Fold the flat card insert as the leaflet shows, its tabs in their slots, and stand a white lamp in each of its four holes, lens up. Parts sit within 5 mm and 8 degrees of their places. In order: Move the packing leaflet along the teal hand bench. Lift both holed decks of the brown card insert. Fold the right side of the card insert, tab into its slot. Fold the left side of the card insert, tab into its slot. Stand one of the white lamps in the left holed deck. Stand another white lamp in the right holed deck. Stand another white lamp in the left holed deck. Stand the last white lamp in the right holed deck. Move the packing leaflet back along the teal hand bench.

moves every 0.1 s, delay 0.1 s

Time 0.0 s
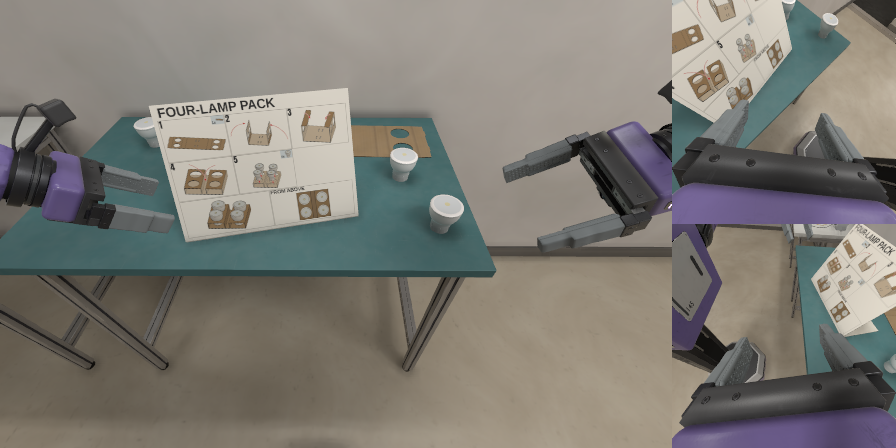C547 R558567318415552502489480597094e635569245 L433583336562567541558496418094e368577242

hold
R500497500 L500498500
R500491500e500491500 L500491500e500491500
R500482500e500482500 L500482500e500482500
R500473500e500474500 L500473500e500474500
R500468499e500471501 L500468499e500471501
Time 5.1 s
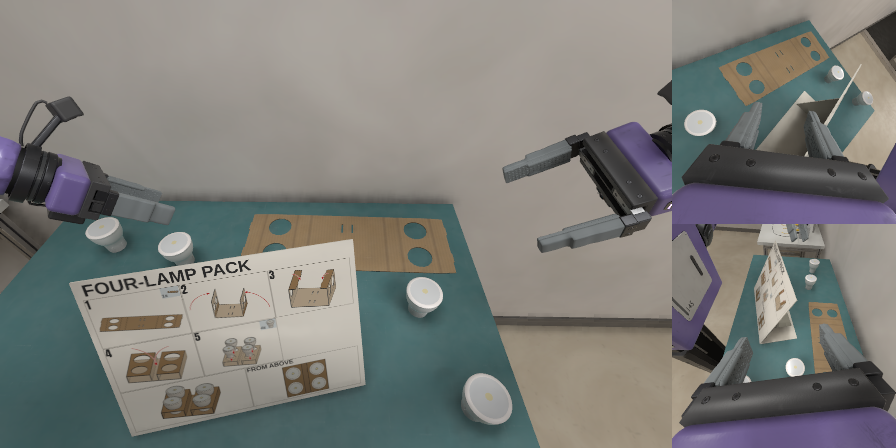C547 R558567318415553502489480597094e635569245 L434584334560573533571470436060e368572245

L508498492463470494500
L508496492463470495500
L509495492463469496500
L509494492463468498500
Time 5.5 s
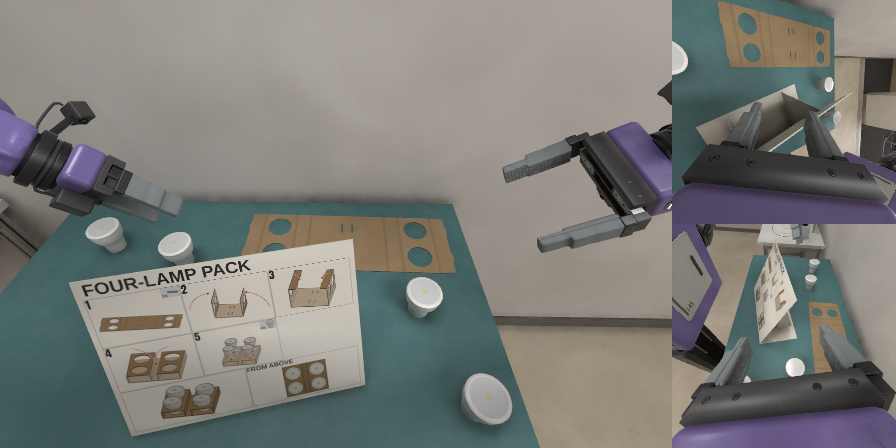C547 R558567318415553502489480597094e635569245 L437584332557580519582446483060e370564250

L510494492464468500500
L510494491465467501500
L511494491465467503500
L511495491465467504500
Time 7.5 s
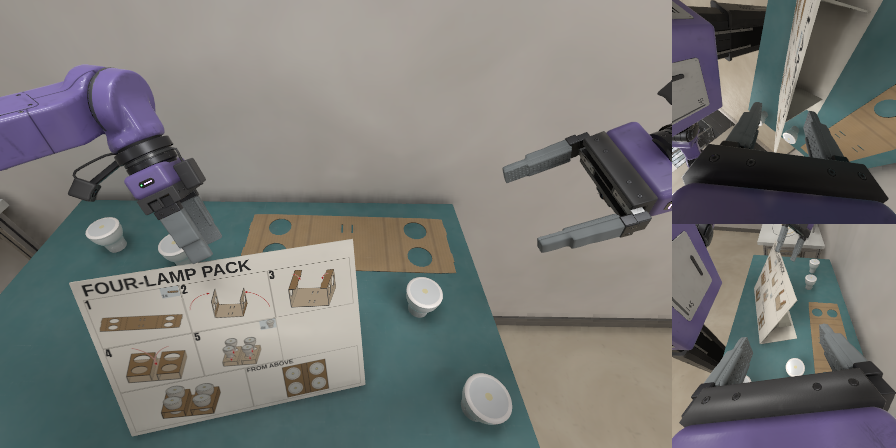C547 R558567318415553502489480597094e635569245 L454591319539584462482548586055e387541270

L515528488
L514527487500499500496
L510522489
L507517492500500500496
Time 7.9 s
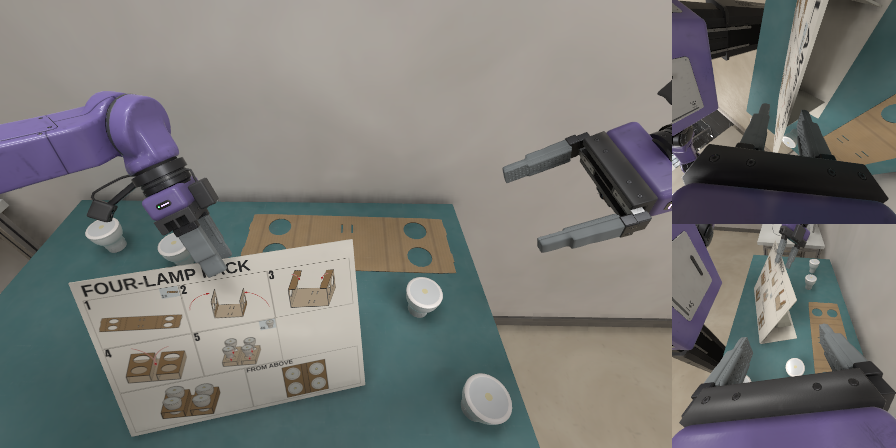C547 R558567318415552502489480597094e635569245 L458598316539584462482548586040e386543271

L505510495
L503506497
hold
hold
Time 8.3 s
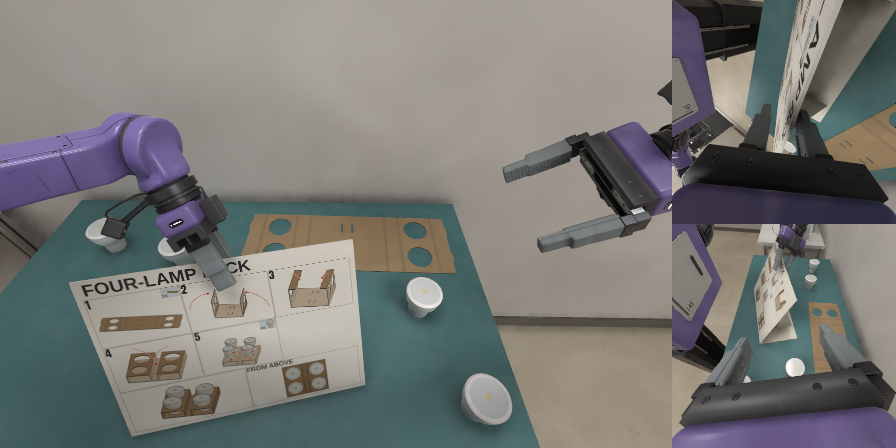C547 R558567318415553502489480597094e635569245 L460603314539584462482548586036e385545271

hold
L500500500500500500464
hold
hold
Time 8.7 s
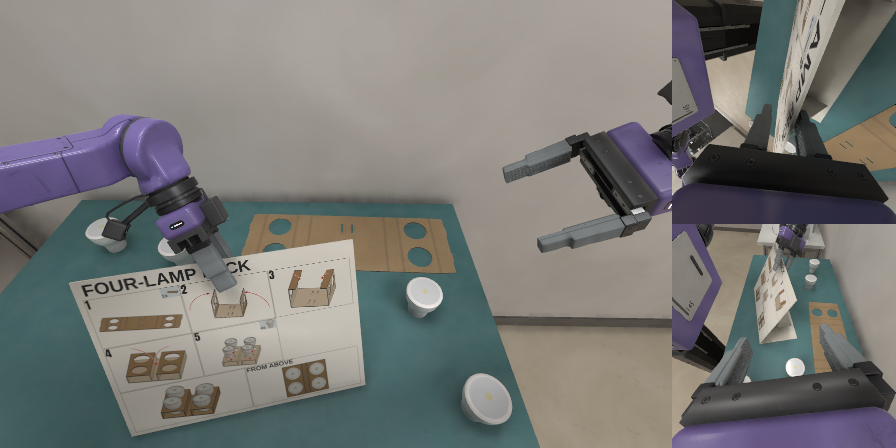C547 R558567318415553502489480597094e635569245 L460603314539584462482548586007e385545271

hold
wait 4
L500493500
L499487500
L493480499501501500500
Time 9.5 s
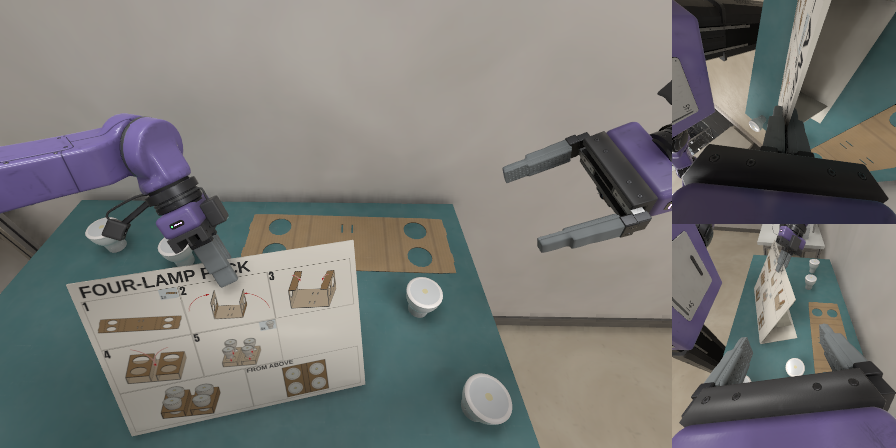C547 R558567318415553502489480597094e635569245 L460602314539584462482548586007e385544271

L484480498500504499500
L467485497500509499500
L451492497499514500500
L438497496499517500500
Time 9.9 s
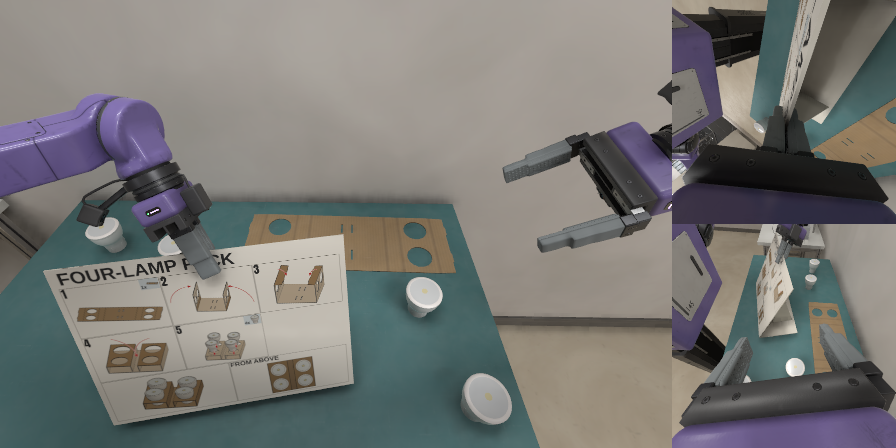C547 R558567318415552502489480597094e635569245 L453597313537584460487547587007e384544268

L433499495499518500500
L431499494499519499500
L431499494499519500500
L431499493499519500500
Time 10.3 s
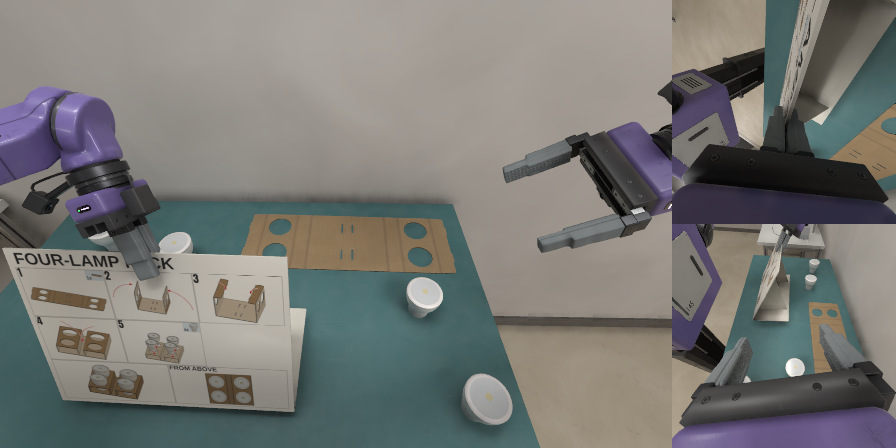C547 R558567318415552502489480597094e635569245 L428596311526584452509547588007e380545261

L431500493499519500500
L430500493499519500500
L430500493499519500500
L430499493500519501500
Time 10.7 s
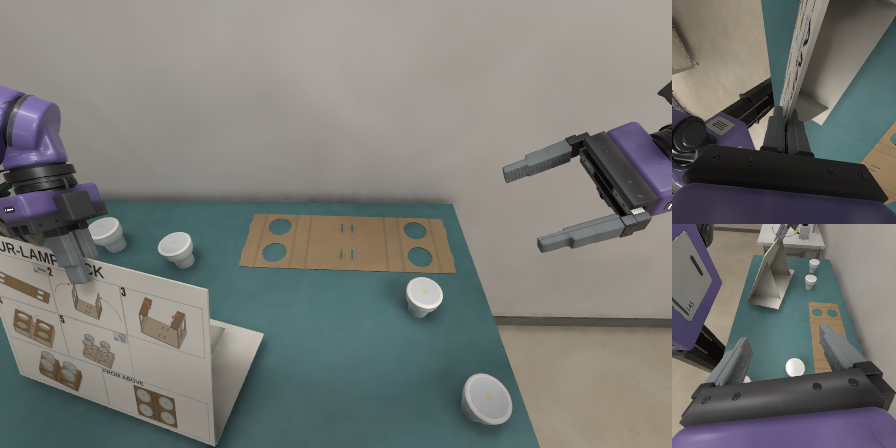C547 R558567318415552502489480597094e635569245 L405596309516584447529547583007e380542256

L430499492500519501500
L430498492500519501500
L429498491499519501500
L429499491499519502500
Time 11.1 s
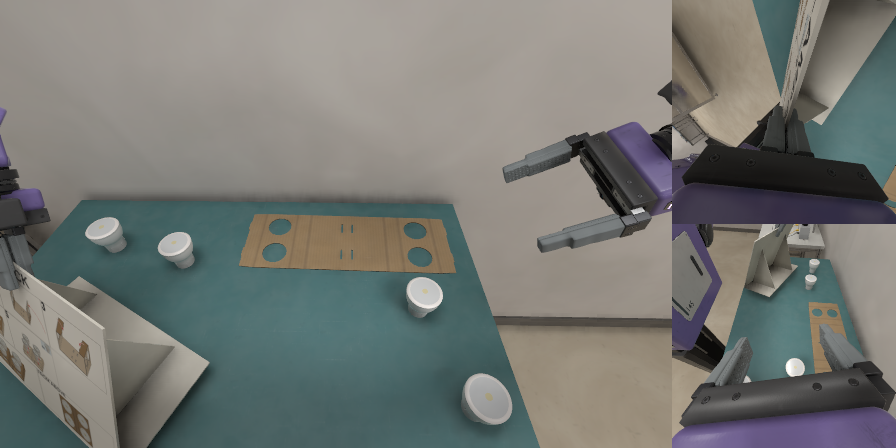C547 R558567318415552502489480597094e635569245 L381596306504584446546547575007e382537253

L430499491499519502500
L434499491500518502500
L441499492500516501500
L453502494500513501500
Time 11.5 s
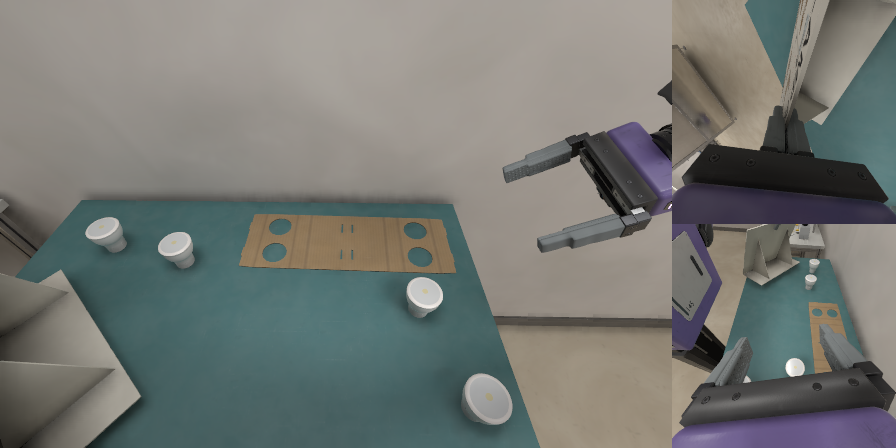C547 R558567318415553502489480597094e635569245 L361596303493584446559547565007e383535253

L465507495499510501500
L479512497
L490514498
L497513499
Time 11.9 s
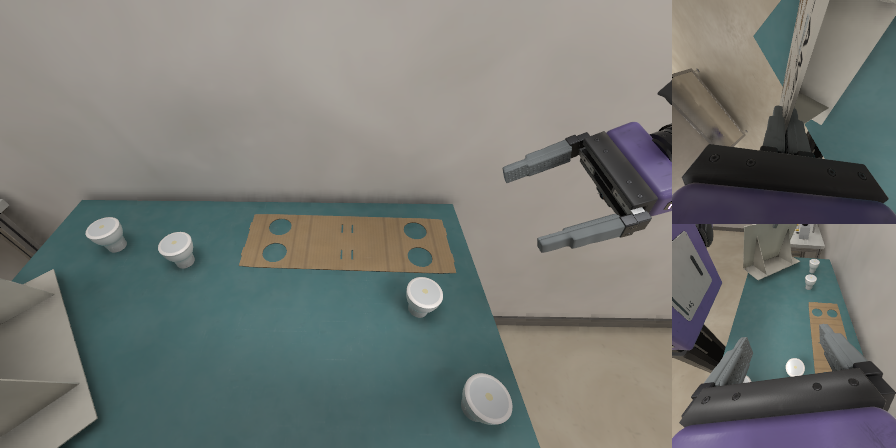C547 R558567318415553502489480597094e635569245 L350600302487584447566547558007e382537252

L499511500
hold
L501503500
hold
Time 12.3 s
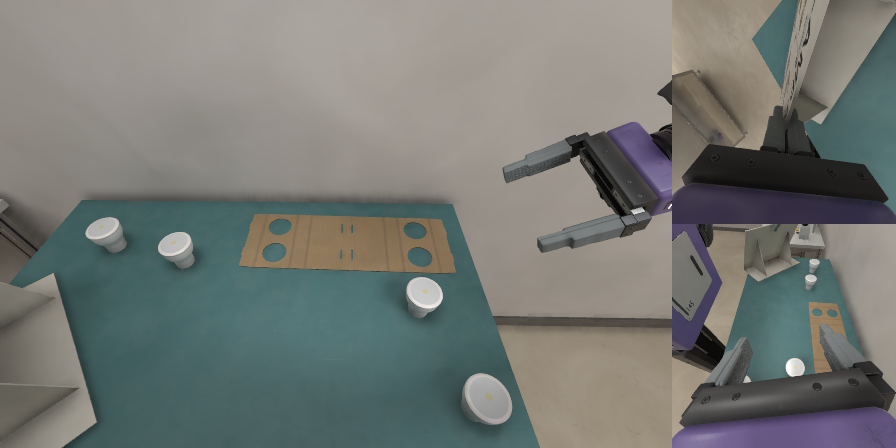C547 R558567318415552502489480597094e635569245 L349603302486584447565548558007e381539253

hold
L500500499
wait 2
L500501499499500499540
L500501499499500499540
L500501499499500499540
L500501499499500499540
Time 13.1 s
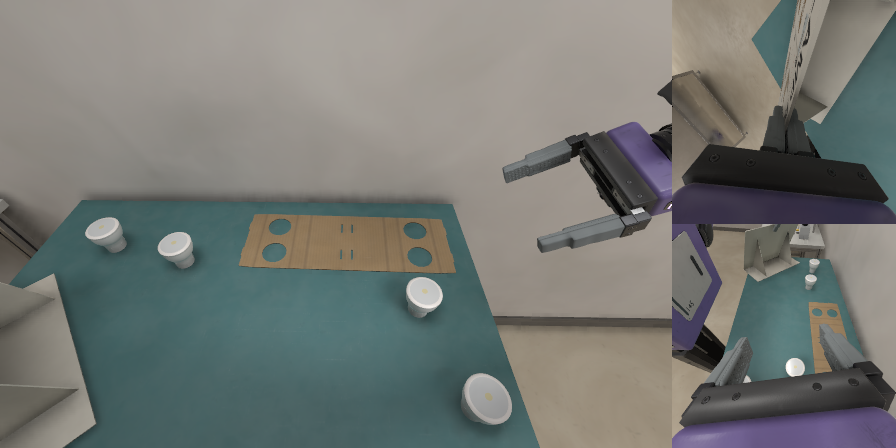C547 R558567318415552502489480597094e635569245 L349603302486584447566548558007e380539252

L500500499499500499540
L500500499500499499540
L500500500500499500510
L500500500
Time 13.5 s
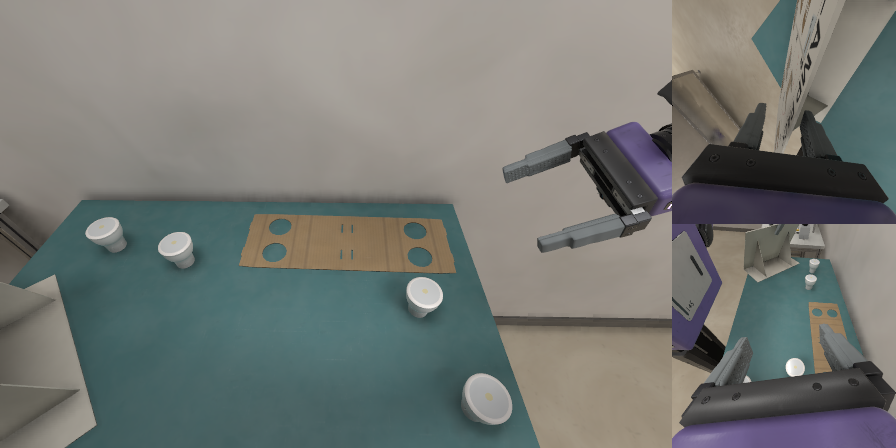C547 R558567318415553502489480597094e635569245 L350603302486584447566548558050e381539252

L501496503
L502488508
L504477514
L505468520
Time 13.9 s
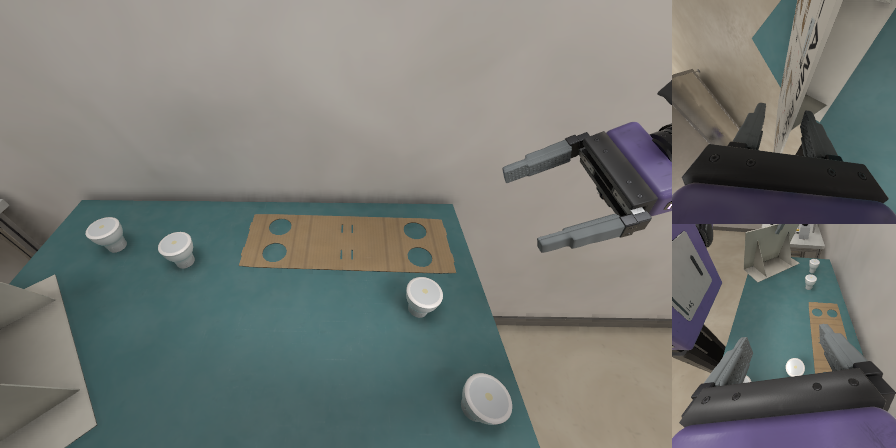C547 R558567318415553502489480597094e635569245 L350600304486584447565548559050e382537255

L505461520
L505457515
L503458507
L501464500
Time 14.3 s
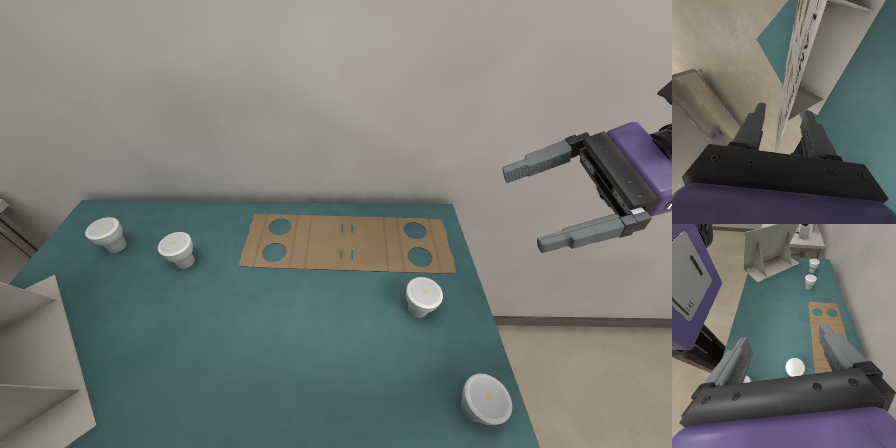C547 R558567318415553502489480597094e635569245 L351586309486584447566548558050e389531260

L499474497
hold
L499495499
hold
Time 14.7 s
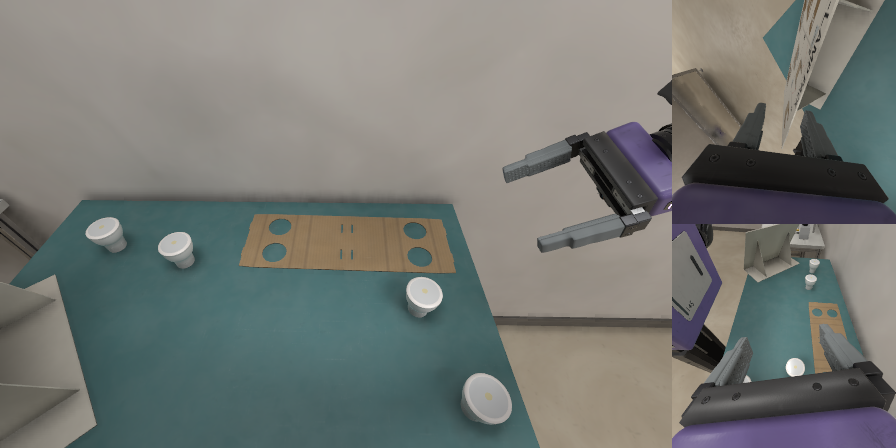C547 R558567318415552502489480597094e635569245 L351580309486584447566548559050e392529261

hold
hold
B504500499
B517500495
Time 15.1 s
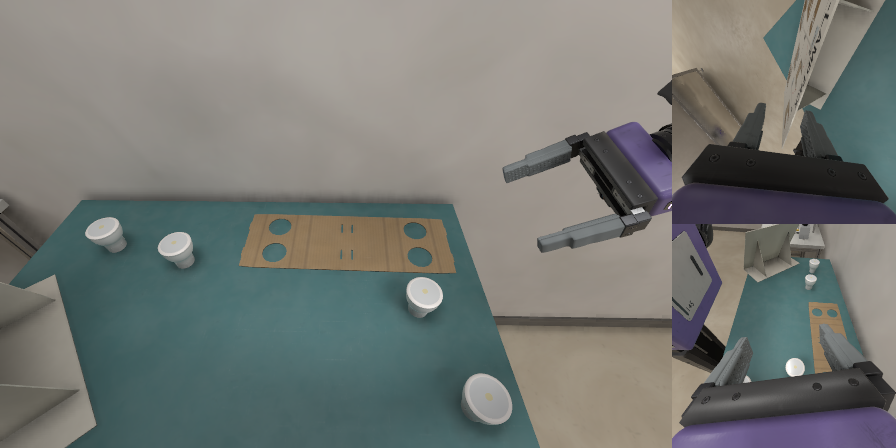C547 R558567318415553502489480597094e635569246 L351580309486584447566548559050e392529262

B532500491
B543500488
B544499487
B535500489
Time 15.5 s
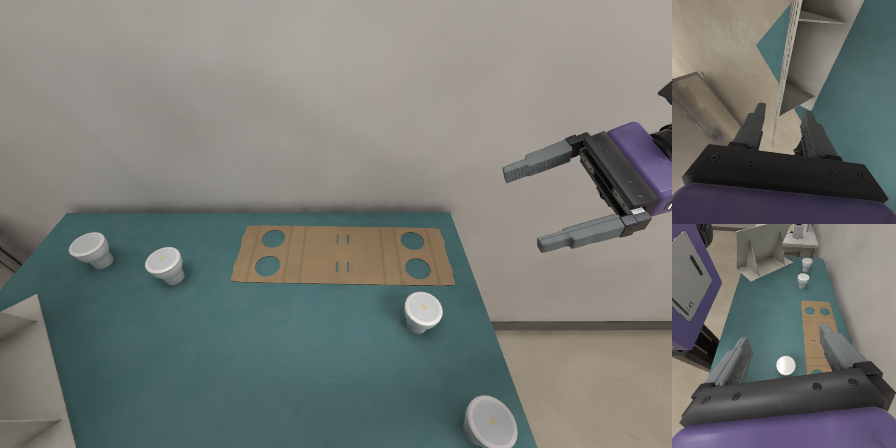C547 R558567318415553502490480597094e635569244 L351580309486584447566548558050e392529260

B518500495
hold
hold
hold
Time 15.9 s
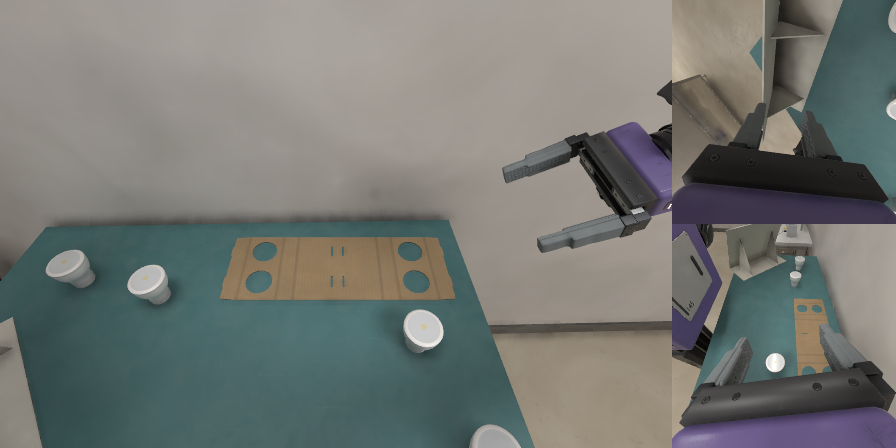C547 R558567318415552501489480597094e635569245 L351580309486583446565548558050e392529261

hold
hold
hold
hold
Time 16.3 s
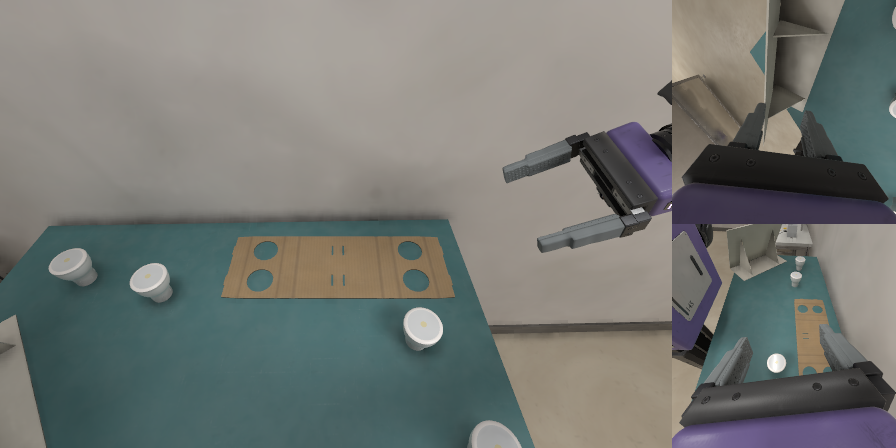C547 R558567318415553502490480597094e635569244 L351580309486583447566548558050e392529260

hold
hold
hold
hold
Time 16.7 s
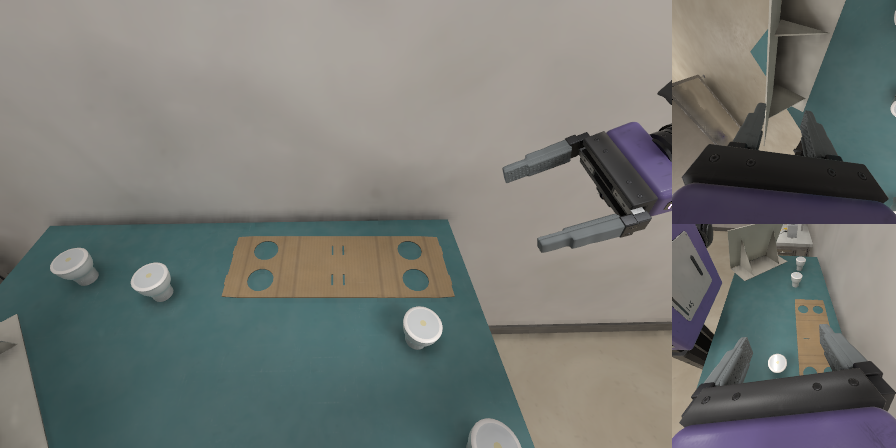C547 R558567318415553502489480597094e635569245 L351580309486584447565548559050e392529261

R501510515498502499460 L510514516499513493494
R502519527497503498460 L520528529499527486500
R502528539495504498460 L529541541499537480500
R502533543495504497486 L533545545500539478500
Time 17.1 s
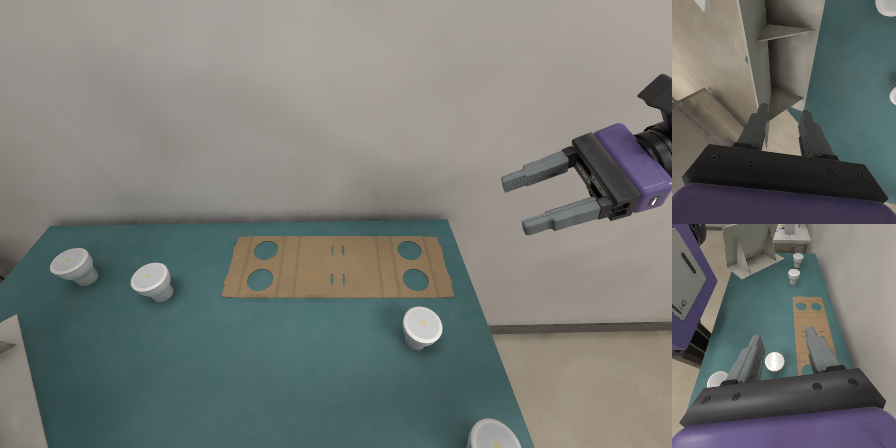C547 R559572326416554502492483598049e634566250 L356587317484585449583539540044e391532266

R501536542495504497500 L536547543500539477500
R500537538496504496500 L539547539501538477500
R499537535497504497500 L541546535502537476500
R499539533497504497500 L543546533503535476500
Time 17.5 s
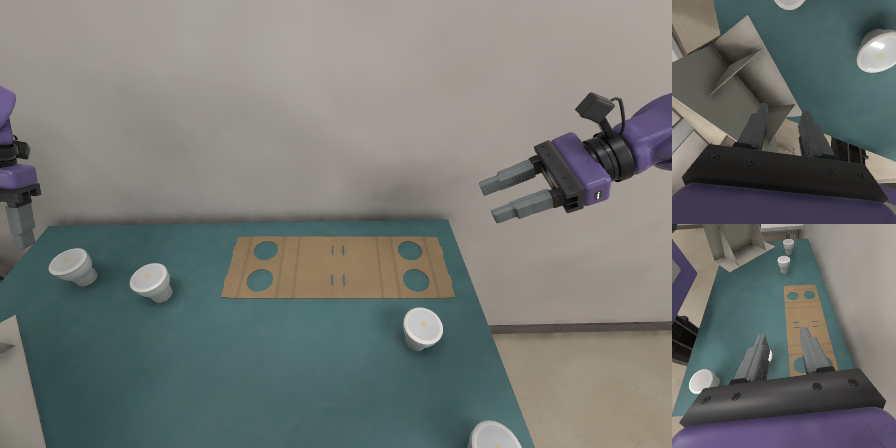C547 R559583337418557502494488599044e632562256 L367601328486588455598518504044e391537271

R498542532497503496500 L546546532504534476500
R498543531497503496500 L548546531506533476500
R497544529498503496500 L551545528507532475500
R496545526498503496500 L553543525508531475500
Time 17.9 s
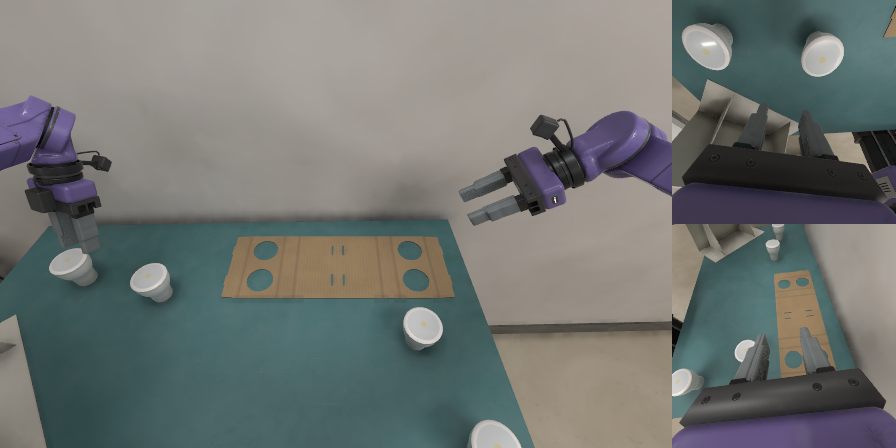C547 R558598349420561503498492600044e626560267 L384618341496593464591489461044e390547279

R495546523498502496500 L555541523508530474500
R495547522497502496500 L558540522509529474500
R494549520497501496500 L560538521511528474500
R493549518498501496500 L562536519513527473500
